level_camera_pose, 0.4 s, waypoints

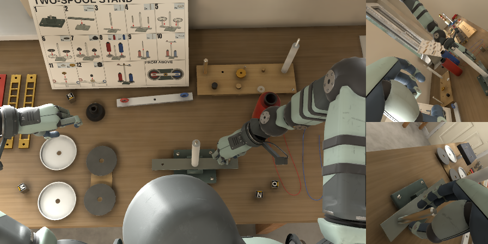R 112 1079 297, 0 100 1, -96 0 -27, 21, tips 13 23 104, 20 56 105, 5 56 105, -8 33 56. L -256 861 299, 41 91 10, -88 42 -22, 28, tips 13 -11 90, 13 -67 91, 5 -36 62, -8 -34 55. Base. Camera 1935, -1 94 35, 100 1 0
R528770324500600501404500473021t500500500i500500500m500500500r500500500 L436715325541591510412542478028t500500500i500500500m500500500r500500500 B500500500

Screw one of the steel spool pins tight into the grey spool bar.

R528770324500600500458500409013t500505500i500495500m500495500 Li500499500m500499500r500500499
